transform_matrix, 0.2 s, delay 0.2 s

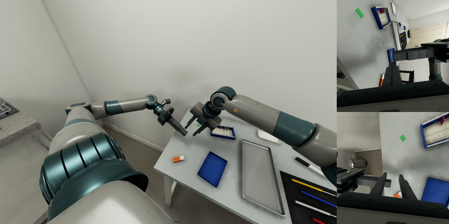R 485 286 103, -6 37 -93, 14 -92 -38, 44. L 451 300 94, 14 -91 -38, 6 -38 92, 0. Base. Camera 113 67 568, 53 56 -63, 73 -68 0
right matrix: 0.988 0.141 -0.057 0.485 0.152 -0.915 0.373 0.286 0.000 -0.378 -0.926 0.103; gripper: 0.044
left matrix: 0.988 0.061 0.143 0.451 0.156 -0.375 -0.914 0.300 -0.002 0.925 -0.380 0.094; gripper: 0.000
base: 0.000 0.000 0.000

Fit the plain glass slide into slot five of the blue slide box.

right matrix: 0.989 0.140 -0.057 0.490 0.151 -0.915 0.374 0.242 0.000 -0.378 -0.926 0.158
left matrix: 0.979 0.118 0.164 0.475 0.202 -0.491 -0.848 0.289 -0.020 0.863 -0.504 0.091
